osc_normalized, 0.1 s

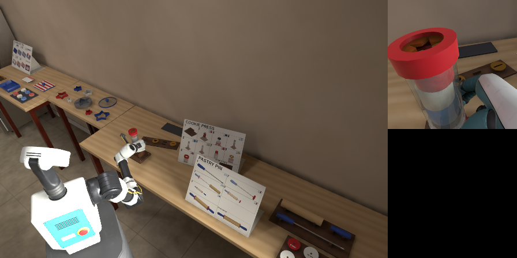R 598 -405 103, 69 13 -71, 19 -98 0, 47, tips 15 16 124, 24 78 125, 6 79 125, -10 40 63, -21 39 57. Base. Camera -851 -254 1380, 71 -29 -64, -42 -91 -6

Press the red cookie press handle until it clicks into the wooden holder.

[0.001, -0.001, 0.012, 0.000, 0.000, 0.000, 0.33, 0.000, 0.000, 0.000, 0.000, 0.000, 0.000, 0.000, 0.000, 0.000, 0.000, 0.000, 0.000, 0.000, 0.000, 0.000, 0.000, 0.000, 0.000]
